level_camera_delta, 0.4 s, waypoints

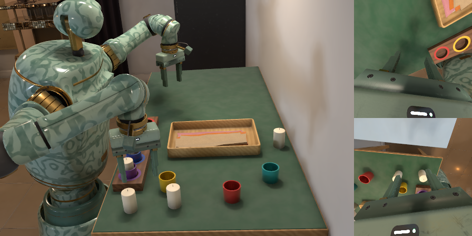R -131 502 740, -1 100 0, -97 -1 -25, 64. L -59 507 1379, -1 100 0, -73 -1 -69, 64. Base. Camera 1467, -3 44 90, 100 8 0

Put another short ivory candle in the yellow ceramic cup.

R500498504499500500500 L500501504499500500500 B487568584
